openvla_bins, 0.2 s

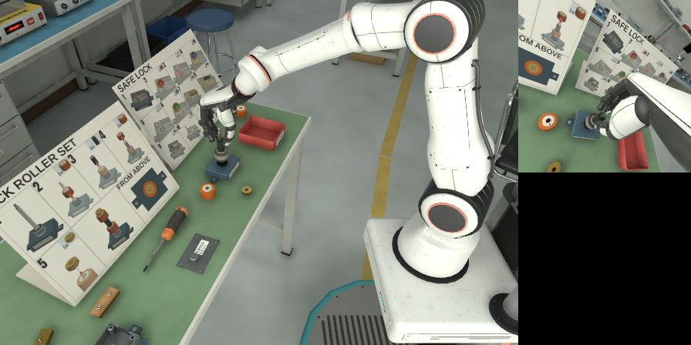R -114 -102 1140, 0 73 68, -76 -44 47, 25, tips 21 43 177, 34 89 178, 8 90 178, -14 57 94, -30 56 85. Camera 1654, 0 -73 -69

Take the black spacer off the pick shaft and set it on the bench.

129 130 131 128 128 128 16 128 132 128 128 128 128 128 126 128 128 128 128 128 128 128
